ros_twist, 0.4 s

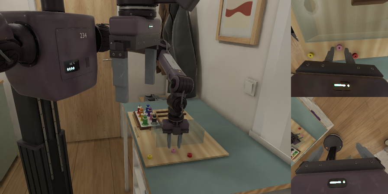R 465 -213 451, 0 0 -100, 0 -100 0, 110. L 435 229 50, 0 0 -100, 91 42 0, 33. Base. Camera 623 -545 559, -37 87 -34, 92 40 1

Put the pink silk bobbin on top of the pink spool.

right_twist: {linear: {x: 0.000, y: 0.000, z: 0.000}, angular: {x: 0.00, y: 0.00, z: 0.00}}
right_gripper: {position: 0.110}
left_twist: {linear: {x: 0.001, y: 0.001, z: -0.047}, angular: {x: 0.00, y: 0.00, z: 0.00}}
left_gripper: {position: 0.033}
cmd_vel: {linear: {x: 0.000, y: 0.000}, angular: {z: 0.000}}
